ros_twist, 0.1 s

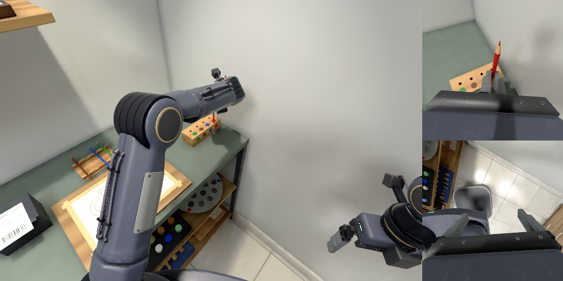R 241 -271 165, 0 0 -100, 0 -100 0, 110. L 708 142 157, 62 35 -70, 50 -87 0, 6. Base. Camera 52 16 628, 69 14 -71, 20 -98 0

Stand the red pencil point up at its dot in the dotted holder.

right_twist: {linear: {x: 0.000, y: 0.000, z: 0.000}, angular: {x: 0.00, y: 0.00, z: 0.00}}
right_gripper: {position: 0.110}
left_twist: {linear: {x: 0.050, y: 0.020, z: -0.004}, angular: {x: 0.34, y: -0.51, z: 0.04}}
left_gripper: {position: 0.005}
cmd_vel: {linear: {x: 0.000, y: 0.000}, angular: {z: 0.00}}
